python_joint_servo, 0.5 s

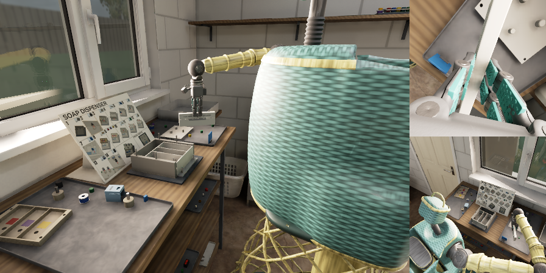R joints 118 62 64 120 -80 -83 13, 625 -302 1047, 1 0 -100, 67 -74 1, 19. Torso joints 672. Base. Camera -56 735 1397, 48 -79 -37, -85 -52 -1
arm.servo_j([2.056, 1.090, 1.114, 2.102, -1.403, -1.444, 0.219])
arm.gripper.move(0.019)
torso.move(0.672)
base.move(0.000, 0.000, 0.000)

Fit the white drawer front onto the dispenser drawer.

arm.servo_j([2.069, 0.962, 1.192, 2.308, -1.338, -1.416, 0.147])
arm.gripper.move(0.000)
